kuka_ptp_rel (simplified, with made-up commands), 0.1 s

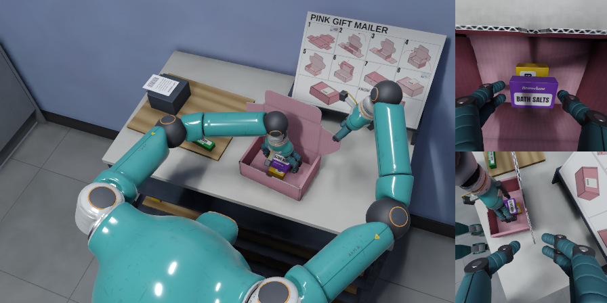R joints 86 43 -42 60 91 -95 46, 601 -140 1078, 7 40 -91, 98 -19 -1, 34, tips 0 -26 145, 12 25 147, -12 25 147. L joints 81 26 -64 75 67 -87 -29, 544 21 896, 17 0 -99, 2 100 0, 84, tips 0 52 145, 12 -50 147, -12 -49 147. Torso joints 485. Base. Camera -239 -370 2129, 47 37 -80, 52 -85 -8

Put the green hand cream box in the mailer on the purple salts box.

R: GRIP(34.0)
L: PTP_REL {A1 0.16, A2 0.07, A3 0.10, A4 0.09, A5 0.12, A6 -0.19, A7 0.03}
L: GRIP(84.0)
